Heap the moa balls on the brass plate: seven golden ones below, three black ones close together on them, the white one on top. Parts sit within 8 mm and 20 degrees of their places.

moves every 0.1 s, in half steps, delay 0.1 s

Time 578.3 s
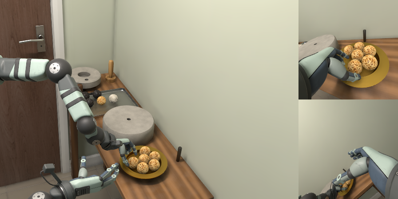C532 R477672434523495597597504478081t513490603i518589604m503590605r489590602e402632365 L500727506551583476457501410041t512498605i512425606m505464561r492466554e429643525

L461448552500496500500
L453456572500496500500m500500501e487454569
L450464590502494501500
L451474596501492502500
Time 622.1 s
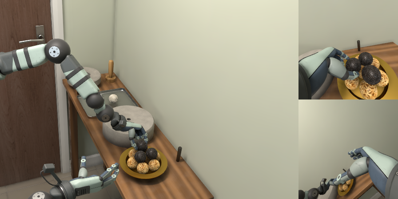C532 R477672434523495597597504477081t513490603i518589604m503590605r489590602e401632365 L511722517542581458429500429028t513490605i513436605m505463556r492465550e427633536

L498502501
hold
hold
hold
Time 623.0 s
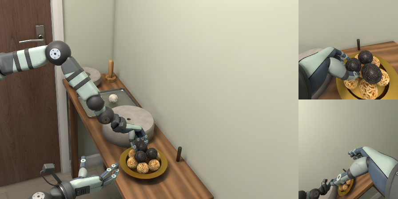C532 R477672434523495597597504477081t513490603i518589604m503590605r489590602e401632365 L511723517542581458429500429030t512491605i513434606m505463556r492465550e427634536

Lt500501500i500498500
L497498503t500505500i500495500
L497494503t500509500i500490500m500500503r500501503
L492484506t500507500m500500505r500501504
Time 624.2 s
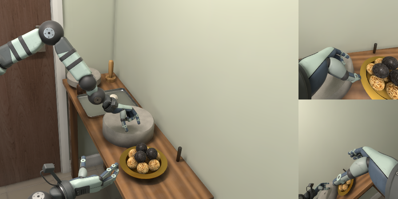C532 R477672435523495597597504478081t513490603i518589604m503590605r489590602e401632365 L497711544546581463437500422042t512498605i513424606m505463562r492466555e417619552

L454500606500482500500
L454504608500480500500
L454504608500480500500
L454508606500480500500
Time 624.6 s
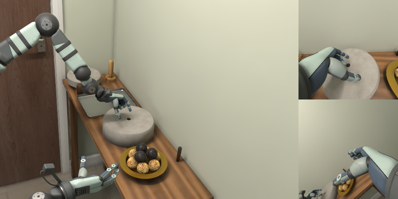C532 R477672434523495597597504478081t513490603i518589604m503590605r489590602e401632365 L488712567551581470449500414042t512498605i513424606m505463562r492466555e410617564

L456510606500478500500
L456512606500478500500
L458512607500478500500
L458516607500480500500
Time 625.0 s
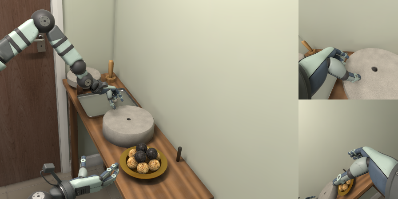C532 R477672435523495597597504478081t513490603i518589604m503590605r489590602e401632365 L481714586555581477462500408042t512498605i513424606m505463562r492466555e404619574

L458518607500480500500
L459520605500482500500
L461522605502482501500
L464526602500484500500
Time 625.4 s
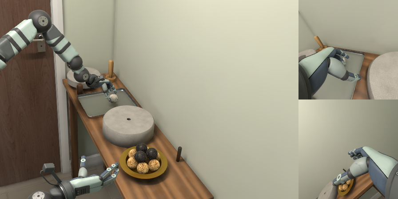C532 R477672435523495597597504478081t513490603i518589604m503590605r489590602e401632365 L472718609557581485474500403042t512498605i513424606m505463562r492466555e398623583

L467528597500486500500
L473528584500490500500
L480528567500492500500
L490526545
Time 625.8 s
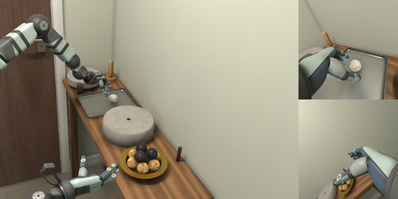C532 R477672435523495597597504477081t513490603i518589604m503590605r489590602e401632365 L467725627558581489482500402042t512498605i513424606m505463562r492466555e396631588

L497522526
L499512510
hold
hold
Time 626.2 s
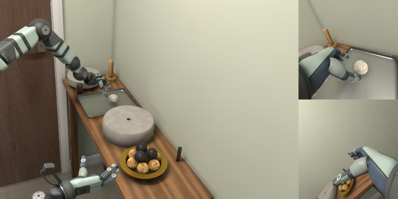C532 R477672435523495597597504477081t513490603i518589604m503590605r489590602e401632365 L467728630558581490483500402042t512498605i513424606m505463562r492466555e397634590

hold
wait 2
L501498496
hold
hold
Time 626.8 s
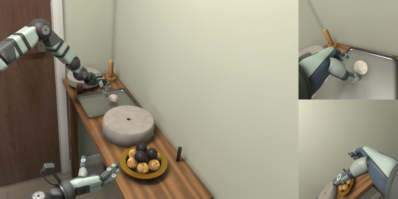C532 R477672435523495597597504477081t513490603i518589604m503590605r489590602e401632365 L467728630558581490483500402042t512498605i513424606m505463562r492466555e397634589

hold
L514514495t500498500i500502500
L527530493t500497500i500504500
L529536493
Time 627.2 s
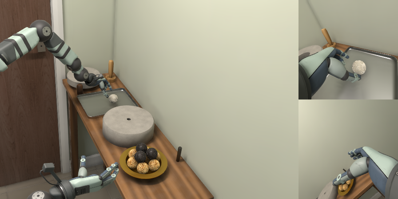C532 R477672435523495597597504477081t513490603i518589604m503590605r489590602e401632365 L470731629558581490483500402040t512497605i513425606m505463562r492466555e400637589

L522528494t501497500i500504500
L514518495i500504500
L507510498t500497500i500504500
Lt500497500i500504500
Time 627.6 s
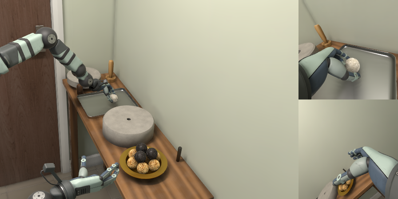C532 R477672435523495597597504477081t513490603i518589604m503590605r489590602e401632365 L474736628558581490483500402034t513493605i513431606m505463562r492466555e403642587

Lt500497500i500504500
Lt500497500i500505500
Lt500497500i500505500
Lt500501500i500501500
Lt500496499i500504499m500500499
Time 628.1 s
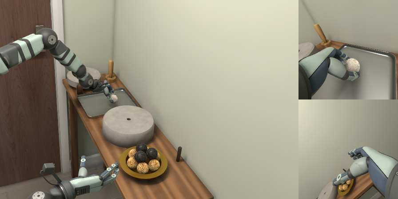C532 R477672435523495597597504477081t513490603i518589604m503590605r489590602e401632365 L474736628558581490483500402030t513492605i513434606m505463562r492466555e404643587

Lt500494499i500505499m500500497r500500498
Lt500493499i500506499
L498496499t500493500m500500497r500500497
L499482498i501506500m500500497
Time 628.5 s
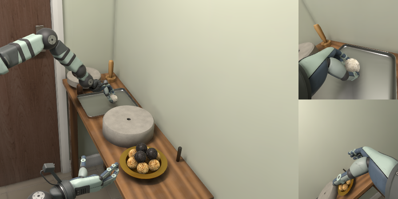C532 R477672435523495597597504477081t513490603i518589604m503590605r489590602e401632365 L474736628558581490483500402029t512491604i512435605m505463559r492466553e404643587

L500466492r500500498
L505448481502502501500m500500498r500500498
L510438465502504501500
L517432445500506500500
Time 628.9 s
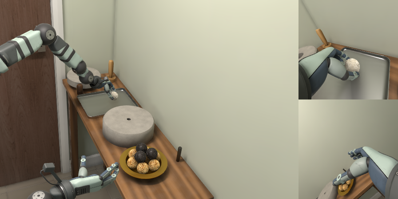C532 R477672435523495597597504477081t513490603i518589604m503590605r489590602e401632365 L475727625558581490481501402029t512490605i513435606m505463556r492466551e402635586

L523434425500508500500r499499499
L529440410500510500500
L530450405500510500500
L533458403500510500500
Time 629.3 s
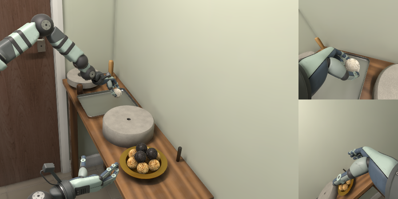C532 R477672435523495597597504477081t513490603i518589604m503590605r489590602e401632365 L481715607557581486475501403029t512490605i513435606m505463556r491465550e402624579

L533464401500512500500
L532468399500512500500
L532472399500512500500
L532476397500514500500
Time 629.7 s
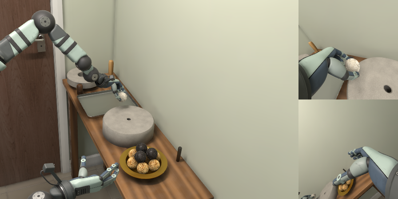C532 R477672435523495597597504477081t513490603i518589604m503590605r489590602e401632365 L488708586555581481467501406029t512490605i513435606m505463556r491465550e407618570

L534478397498514499500
L534482397498514499500
L534484397500512500500
L532488397500512500500
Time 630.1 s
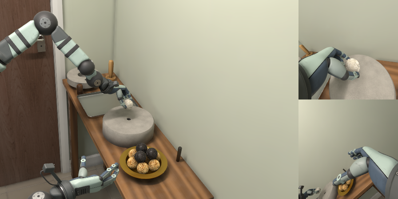C532 R477672435523495597597504477081t513490603i518589604m503590605r489590602e401632365 L496705564553581476458500409029t512490605i513435606m505463556r491465550e412616559

L532490397500512500500
L532492397500512500500
L532494397500512500500
L532496397498512499500
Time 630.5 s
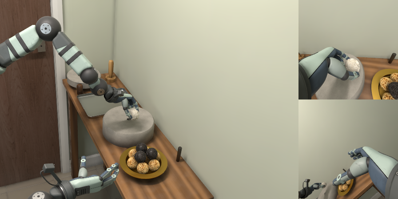C532 R477672434523495597597504477081t513490603i518589604m503590605r489590602e401632365 L503703542551581471450500413029t512490605i513435606m505463556r491465550e417617546

L534498397498510499500
L533502401500510500500
L530506407500508500500
L524508420501506498500
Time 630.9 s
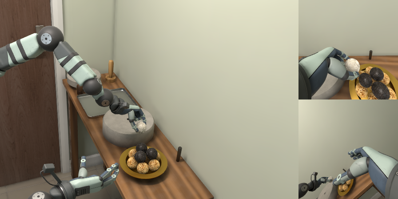C532 R477672434523495597597504477081t513490603i518589604m503590605r489590602e401632365 L510704521548581468444500417029t512490605i513435606m505463556r491465550e422622533

L520512435501504498500t501494500
L512514456
L507512473
L503506488
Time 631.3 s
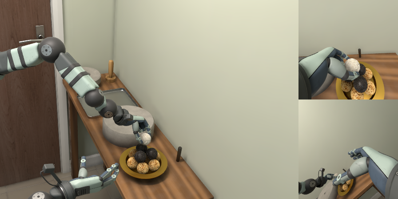C532 R477672434523495597597504477081t513490603i518589604m503590605r489590602e401632365 L514707510548581467443501418029t513491605i513435606m505463556r491465550e424628525

hold
hold
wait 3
L496498505
hold
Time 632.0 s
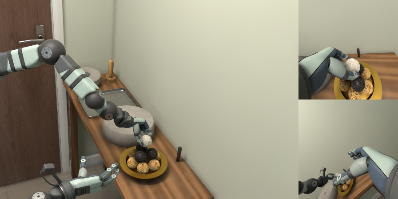C532 R477672434523495597597504477081t513490603i518589604m503590605r489590602e401632365 L514707509548581467443501418029t513491605i513435606m505463556r491465550e425628525

hold
hold
L497508503498500499500
L498520506
L498522506
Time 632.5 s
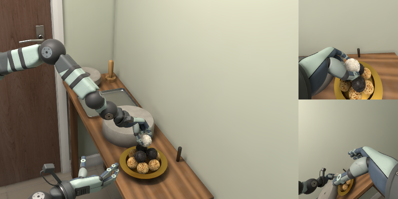C532 R477672434523495597597504477081t513490603i518589604m503590605r489590602e401632365 L514709510548581467443500418029t513491605i513435606m505463556r491465550e425629525

L499518504
L498510501500502500500
L496506501
hold
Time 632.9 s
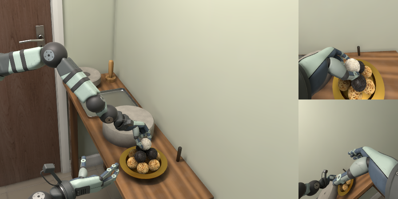C532 R477672434523495597597504477081t513490603i518589604m503590605r489590602e401632365 L514712510548581466442500418029t513491605i513435606m505463556r491465550e426631526

hold
hold
L498500501t501497500i500503500
L498502501t499500500i500501500
Lt500501500i500499500
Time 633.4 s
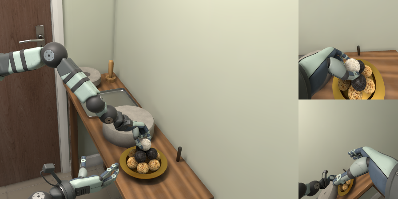C532 R477672434523495597597504477081t513490603i518589604m503590605r489590602e401632365 L514713510548581466442500418029t513491605i513435606m505463556r491465550e426632525

L498502501t500501500
Lt500501500i500499500
Lt500501500i500499500
L497498503t500505500i500495500
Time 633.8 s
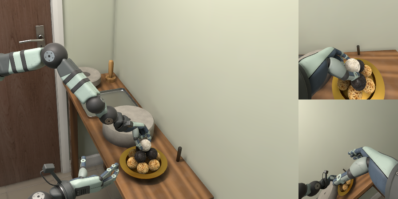C532 R477672434523495597597504477081t513490603i518589604m503590605r489590602e401632365 L514713510548581466442500418032t513492605i513434606m505463556r491465550e426632525

L496494505t500508500i500490500m500500503r500501503
L492486506t500510500i500488500m500500504r500501504
L488476507t500511499i500488499m500500505r500501504
L483462510t500510499i500489499r501500503
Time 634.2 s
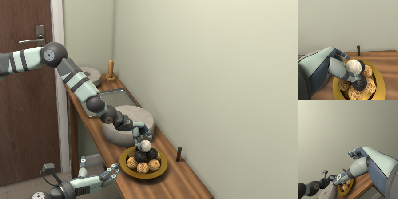C532 R477672434523495597597504477081t513490603i518589604m503590605r489590602e401632365 L513712511548581466442500418046t512501605i513423606m505464559r491466553e425629526

L475452516t500508498i500490498m500500502
L459442522
L443440526r500500501
L431444531t500501500
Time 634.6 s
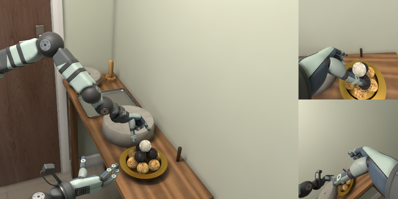C532 R477672434523495597597504478081t513490603i518589604m503590605r489590602e401632365 L507702514548581466442500418060t513510603i512412604m505464562r492466555e419617532

L427454532
L432464529
L444474524
L457484519
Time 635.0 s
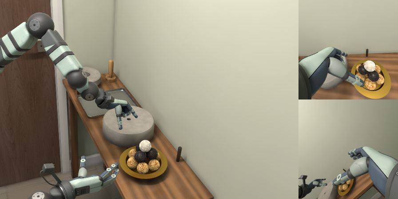C532 R477672434523495597597504478081t513490603i518589604m503590605r489590602e401632365 L493693520548581466442500418061t512511603i512412604m505464562r492466555e410607538

L470490512
L483494508
hold
hold
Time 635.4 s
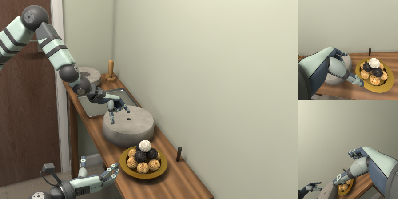C532 R477672434523495597597504478081t513490603i518589604m503590605r489590602e401632365 L488691522548581466442500418061t512511603i512412604m505464562r492466555e408604540

L498500501
hold
hold
hold
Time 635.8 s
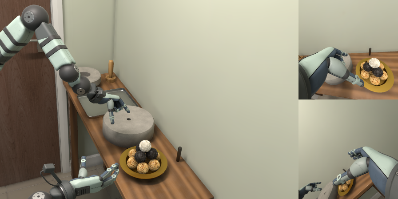C532 R477672434523495597597504477081t513490603i518589604m503590605r489590602e401632365 L488691522548581466442500418061t512511603i512412604m505464562r492466555e408604540

L498500501
hold
hold
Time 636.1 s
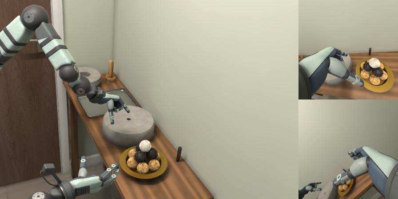C532 R477672434523495597597504477081t513490603i518589604m503590605r489590602e401632365 L488691522548581466442500418061t512511603i512412604m505464562r492466555e408604540

hold
hold
hold
hold
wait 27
done
